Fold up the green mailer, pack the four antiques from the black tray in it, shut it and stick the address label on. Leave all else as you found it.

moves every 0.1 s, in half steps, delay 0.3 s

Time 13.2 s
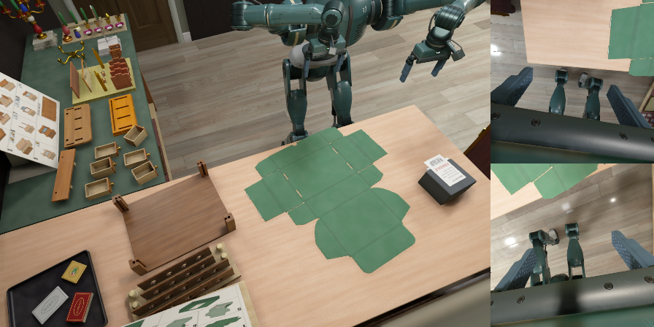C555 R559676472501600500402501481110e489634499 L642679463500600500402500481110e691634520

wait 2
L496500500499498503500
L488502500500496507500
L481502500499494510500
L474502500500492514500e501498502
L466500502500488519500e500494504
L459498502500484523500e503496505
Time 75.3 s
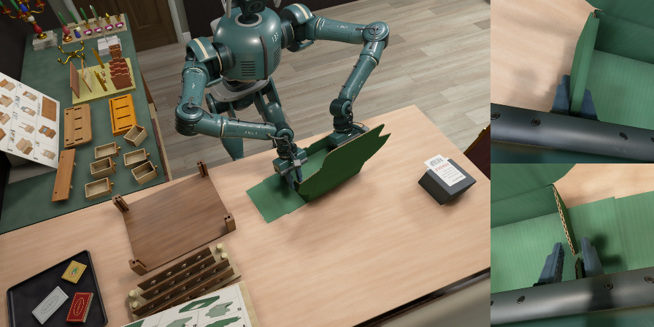C555 R531727386525592469414506450026e445663408 L585737417524588460414500449009e610659497

R453476478537496488500
R442486468535494485495
R432494460532494483500
R426498454529494482500
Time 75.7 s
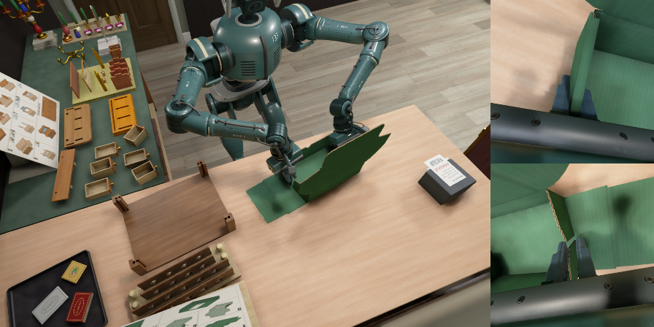C555 R524718385530595496416524451014e437662409 L585737417524588460414500449009e610659497

R418502448525496484500
R413506444521496484493e463522509 L501526497499498503500
R410508443518496484500e471518506 L501526497495498510500
R415508447518496484500e483516503 L501526497488498519500
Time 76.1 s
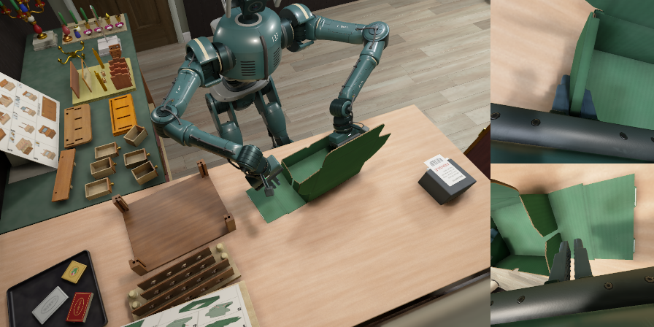C555 R508717376542589517423545455007e425669411 L585737417524588460414500449009e610659497

R448508466 L501526497484498527500
R484510486503498498500 L500526496483498530500
L500524496484498527500
R511504503501500502500 L498524497485498526500
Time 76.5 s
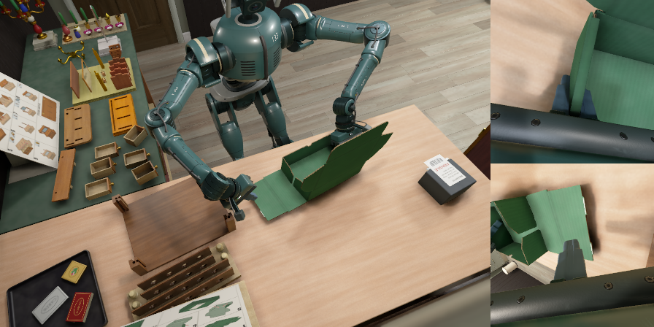C555 R492717367550582528429557459000e421672412 L585737417517588456414491449009e612660500

R542504521 L498524497491498515500
R571502538
R563504533 L498524497505498492500
R535508518 L498526497512498481500e482492464
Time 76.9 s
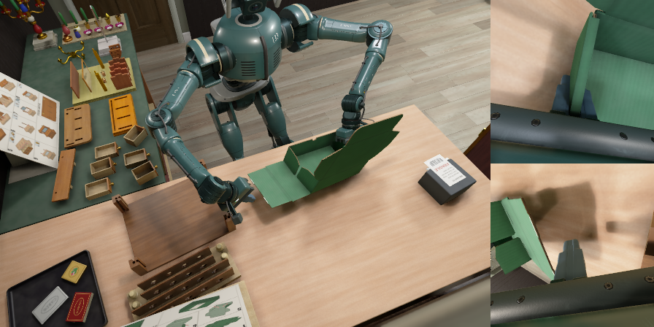C555 R493718367550582529429558459000e421672412 L585737417501584447418470451009e617665508

R520510509 L498526497515498474500e476490454
R520510509 L499526498515498474500e473492453
R520508509 L502526499515498474500
R517508508500500500524 L502528499513498475500
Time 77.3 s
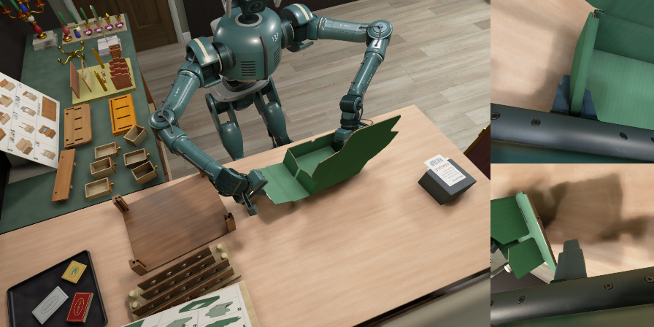C555 R503719373550582529429557459000e424673411 L585737417508587451416479450009e616663506

R516500507496500505500 L503526501508498483500
R519492507495500510538
R527482513 L506526501501498497500
R538482519499500503536e517482497 Le500514496
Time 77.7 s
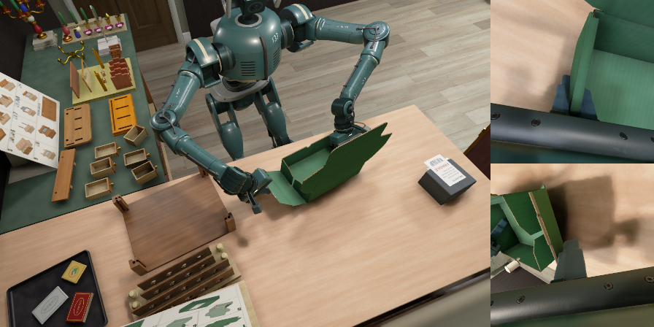C555 R507720376549583528428556458006e425673411 L584737416523588459414499449009e610660497

R545486523
R549490526500500500532
R553500528502500499500
R557508530502500496528
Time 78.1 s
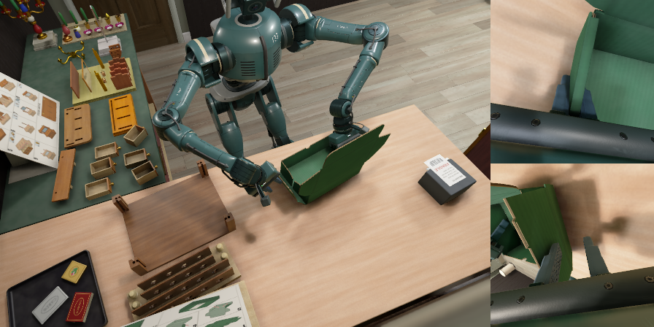C555 R513717379546585526427553457038e428671410 L585737416524588460414500449009e609660497

R561510533502500496500
R561508533502500496507
R554516530e534500498
R540528522498500504491
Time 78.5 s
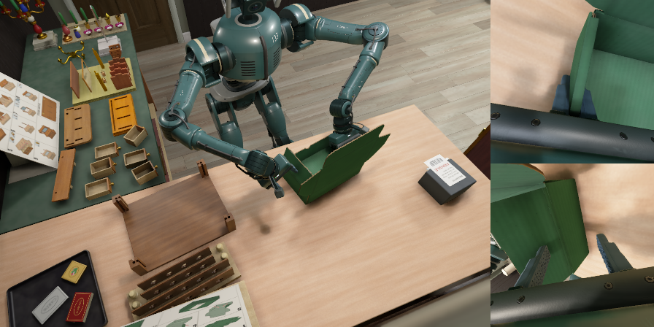C555 R525717386548584527427555458078e435671409 L585737416523588460414499449009e610660497

R525536513490500518500
R516540507481500531491
R511538498470502535500
R504538491460506534493
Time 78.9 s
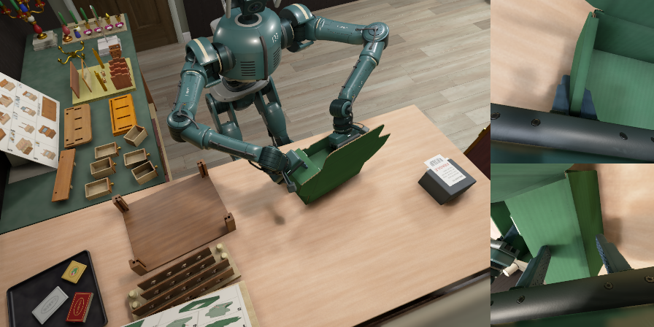C555 R533720391547585526427553458067e439671408 L585737416524588460414500449009e609660497

R502536485457506525500
R504540483457506518492
R500540481458504512500e519478504
R501538483459502507490
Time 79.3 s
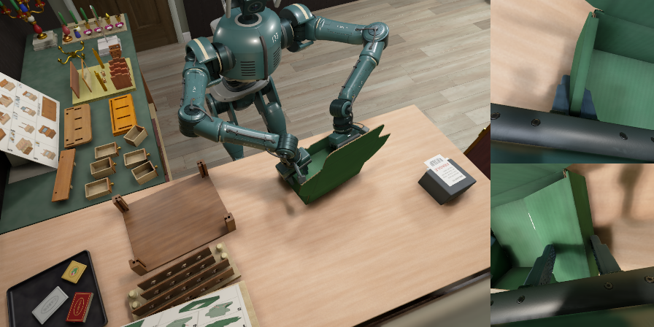C555 R535727390524597500416521451052e450664408 L585737416524588460414500449009e609660497

R497532481461502498489
R498524482467502492490
R494514480477502491485
R494506480486500492490 L503526501
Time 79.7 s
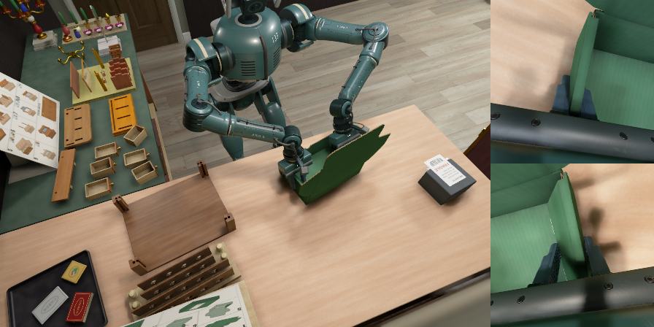C555 R534734387519594471414502449033e453660409 L585737416524588460414500449009e609660497

R493504481491502496490
R492502484494502502490
R492498484497504502490
R495498489498502504493
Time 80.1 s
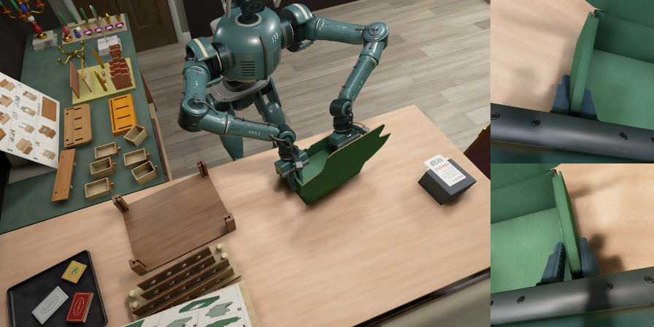C555 R534734385525588461414502449020e450660409 L585737416524588460415500448009e609660497

R498498489498502504494
R499498491499502503495
hold
hold
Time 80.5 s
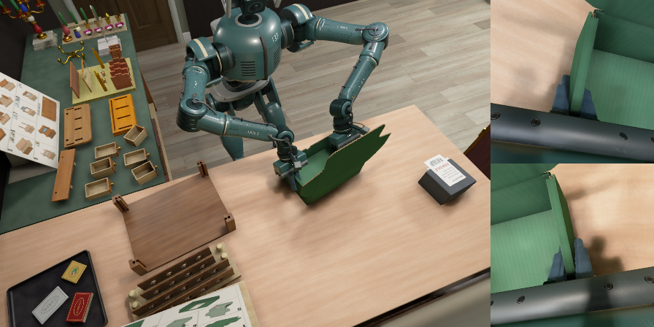C555 R533733384525588460414501449009e449660409 L585737416524588460415500448009e609660497

R503514493500504500508
R504528495
R504534495e516510499
R501540494501502502508
R500542496
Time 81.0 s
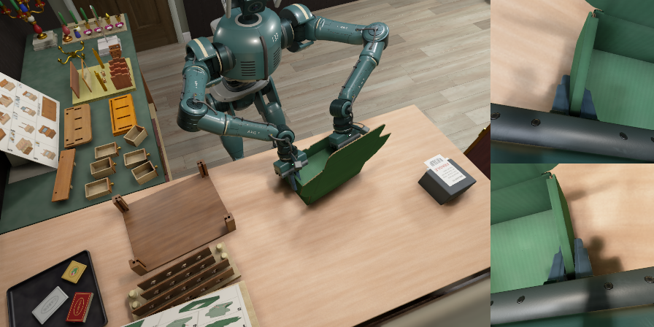C555 R533734384525588459414500449010e449660409 L585737416525588460415500447009e609660497

R497540495
hold
R497538495
hold
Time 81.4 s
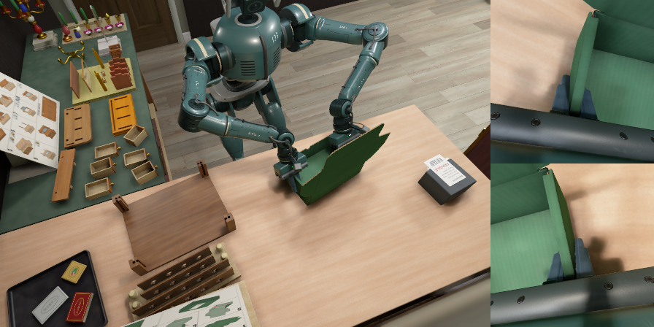C555 R533736384525588459414500449010e450661409 L585737416524588460415500447009e609660497

hold
R500534496500502500514 L502524499499502498515
R502522496 L502514499
R503506498498502501517 L501502497500502500516
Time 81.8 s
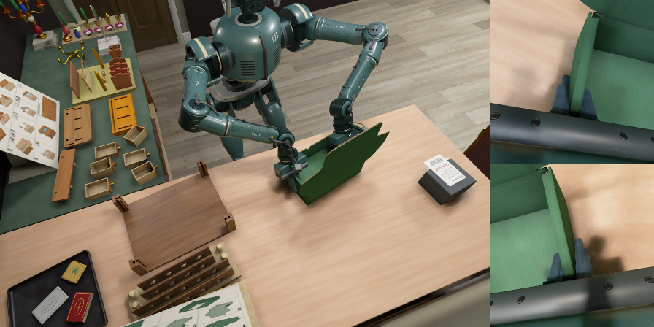C555 R533736384524588460414500449010e451661409 L585737416524588460415500447009e609660497

R504498495 L500494496
R505486497497500499500 L501484497
R494448506507498503500 L494452506504500502500e498466508
R483408518515500509504 L488418519511498507500
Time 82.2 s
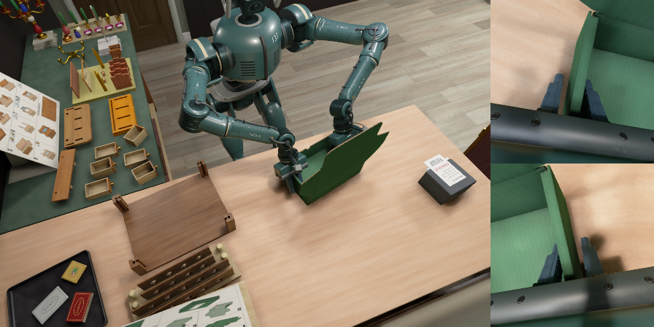C555 R533736384523589461414500449030e451661409 L585737416524589461415500448030e609660497

R464394522518510510500e474442512 L487402527515500509500
R448404523517524508504e465448512 L489410535518504510506
R424418522516542507500e450454515 L495428555518518510500
R403432523513558506503e440460517 L501446580518534510510
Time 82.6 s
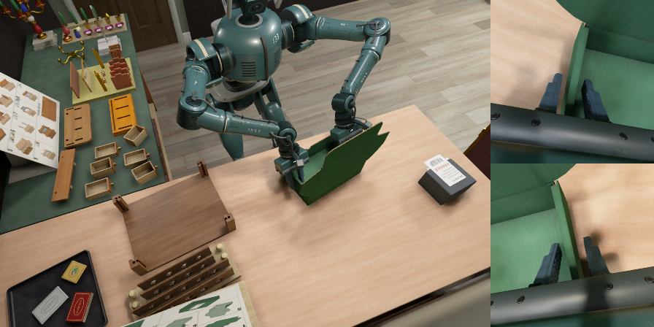C555 R531723387520592466414500449034e447653410 L583725419521591465415500448030e609652500

R397440520509568504500e436466519 L506456593519542507500
R396448516507572503504e435474520 L508460592518544505511
R396456507506574501500e436482522 L508470587515546502500
R396462499503574501504e436488522 L509480582513550499500
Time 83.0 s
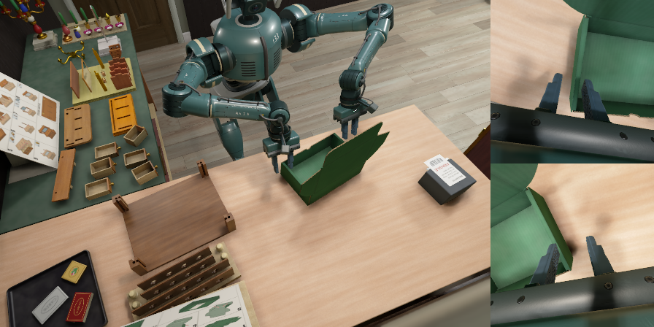C555 R517708391509596472403501474041e439646413 L583712429512596474409500459030e613647509

R396466497503574501500e437492523 L510484579512550497500
R396468497501576502503 L510486579512550497500
R397466498501576502500 L511486581512550497500
R398466500500576500504 L512486580512552497504
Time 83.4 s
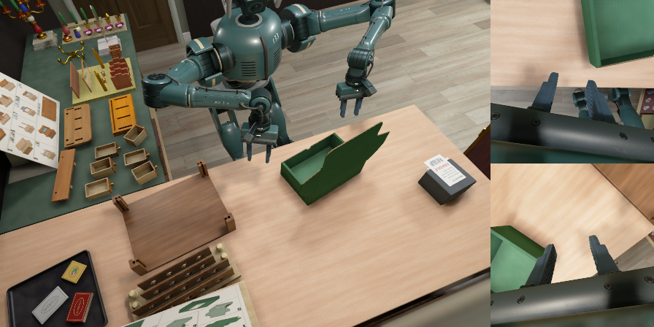C555 R493697393493597475405501531049e421641418 L585704450502598483400502496041e619647528

R400466499500574500500 L511486578512552497500
R400466499501574502504 L511486578514550496500
R400466499501574502500e448510530 L512486580514550496500
R408468501500570500500 L511486574512546497500
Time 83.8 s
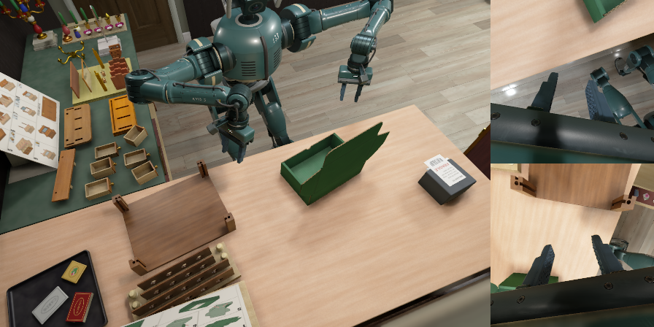C555 R472690393482597483435501576056e409643424 L587701467499600491406503533045e621651541

R442478501500544500500 L507490548508530497500
hold
hold
hold
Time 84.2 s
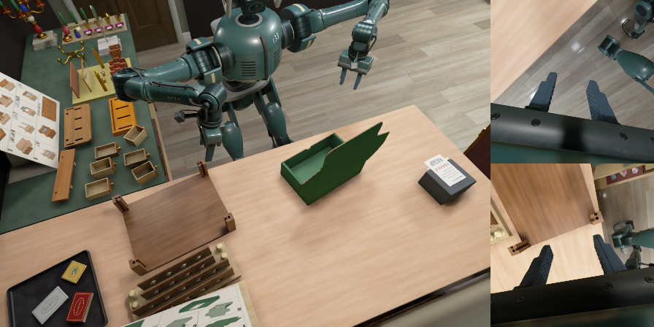C555 R452683393477597495480500598060e399646429 L589698482500600499422501563045e622654550

hold
hold
R500500500 L500500500
R498498501 L501500502
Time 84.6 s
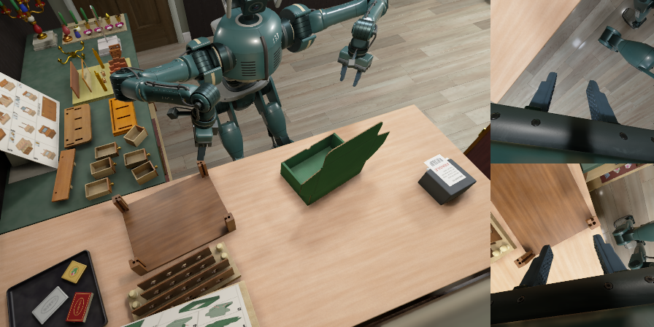C555 R451683393477597496482500598060e400645429 L590698483500600500423500564045e622654550

hold
R498498501
L500500500
hold
B501499500
B504494498
